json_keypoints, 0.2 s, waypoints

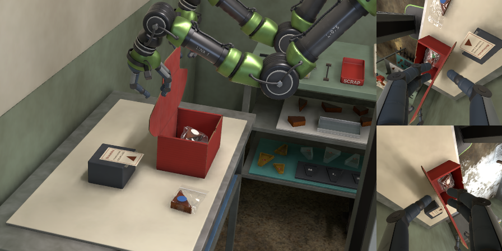R 565 -199 1152, -12 38 -92, -83 46 30, 30, tips 0 -24 145, 12 23 147, -12 23 147. L 636 131 1152, -26 -29 -92, 95 9 -30, 30, tips 0 24 145, 12 -23 146, -12 -23 146. Base. Camera 505 1720 1849, 2 -89 -45, -100 -5 6
{"right": {"points": [579.9, -244.9, 1261.7, 586.2, -210.8, 1144.1, 544.5, -187.7, 1159.2], "thumb": [0.0, -23.8, 145.0], "index": [11.5, 23.5, 146.8], "middle": [-11.5, 23.0, 147.3]}, "left": {"points": [667.0, 165.6, 1262.4, 659.2, 132.8, 1144.6, 611.9, 128.2, 1159.5], "thumb": [0.0, 23.8, 145.2], "index": [11.5, -23.3, 146.1], "middle": [-11.5, -23.0, 146.4]}, "base": [0.0, 0.0, 0.000]}

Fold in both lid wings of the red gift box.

{"right": {"points": [584.8, -234.6, 1223.9, 589.0, -199.1, 1107.2, 552.1, -178.7, 1120.4], "thumb": [0.0, -20.8, 146.0], "index": [11.5, 18.5, 146.8], "middle": [-11.5, 17.0, 147.3]}, "left": {"points": [667.9, 155.7, 1223.6, 658.1, 122.7, 1106.5, 615.4, 118.6, 1119.8], "thumb": [0.0, 19.9, 145.2], "index": [11.5, -20.3, 146.1], "middle": [-11.5, -19.0, 146.4]}, "base": [0.0, -0.1, 0.000]}
